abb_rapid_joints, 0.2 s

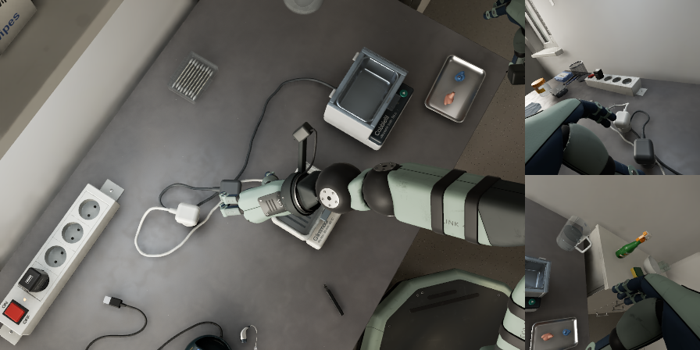R joints 143 -15 55 58 63 -34 -14, 559 60 292, 0 0 -100, 100 0 0, 81, tips 13 -10 103, 18 89 104, 3 90 105, -11 90 102. L joints 144 -13 -35 117 8 -9 96, 461 472 144, 45 14 -88, 28 -96 -1, 69, tips 13 2 105, 20 -80 105, 5 -80 105, -9 -34 55. Torso joints 566. Camera 258 506 1037, 24 -7 -97, -23 -97 1
T_ROB_R: MoveAbsJ [143.4,-14.6,54.5,58.1,63.0,-33.7,-14.1], vmax, fine, tool0;
T_ROB_R: g_MoveTo 80.6;
T_ROB_R: Set_thumb [12.5,-10.3,103.3];
T_ROB_R: Set_index [17.8,89.0,104.3];
T_ROB_R: Set_middle [3.3,89.6,105.3];
T_ROB_R: Set_ring [-10.6,89.9,102.2];
T_ROB_L: MoveAbsJ [143.8,-12.7,-35.3,117.4,8.1,-9.1,95.7], vmax, fine, tool0;
T_ROB_L: g_MoveTo 69.0;
T_ROB_L: Set_thumb [12.6,1.5,104.6];
T_ROB_L: Set_index [19.8,-79.8,105.1];
T_ROB_L: Set_middle [5.4,-80.3,105.2];
T_ROB_L: Set_ring [-8.5,-33.7,55.5];
Set_torso [565.5];

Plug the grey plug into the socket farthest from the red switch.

T_ROB_R: MoveAbsJ [143.5,-14.6,54.5,58.0,63.0,-33.9,-14.2], vmax, fine, tool0;
T_ROB_L: MoveAbsJ [142.2,-11.6,-29.5,114.6,17.3,-14.0,104.8], vmax, fine, tool0;
T_ROB_L: g_MoveTo 69.2;
T_ROB_L: Set_thumb [12.4,1.8,104.6];
T_ROB_L: Set_index [20.1,-79.7,105.5];
T_ROB_L: Set_middle [5.4,-80.4,105.2];
T_ROB_L: Set_ring [-8.6,-34.0,55.7];
Set_torso [564.7];
